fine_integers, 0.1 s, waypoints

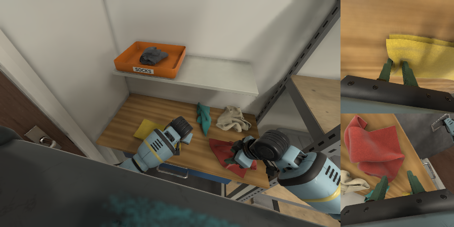R 411 -162 889, 23 25 -94, -91 41 -12, 50. L 478 81 817, 33 9 -94, 13 98 14, 27. Base. Head 15 47. Camera 85 20 1443, 66 18 -73, 26 -97 0
41096,-16214,88886,-15434,23349,1166,4978,47841,8065,81738,2141,27967,1644,2654,0,0,0,2614,8216

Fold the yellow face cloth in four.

41167,-16185,88912,-15435,23350,1164,4978,47855,8315,81535,2027,27991,1759,2355,0,-1,0,2616,8215
